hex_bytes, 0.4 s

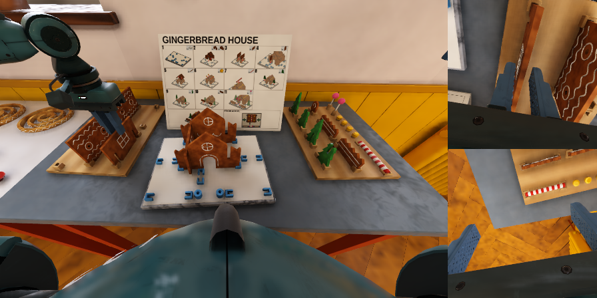R 397 71 237, -1 100 -1, 1 1 100, 110. L -301 263 323, 0 100 0, -100 0 6, 19. Base. Head 1 47. Camera 358, 0 73 69, 100 0 0

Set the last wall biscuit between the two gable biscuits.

8008008008008008000008038018C9800800800D48800800800800800
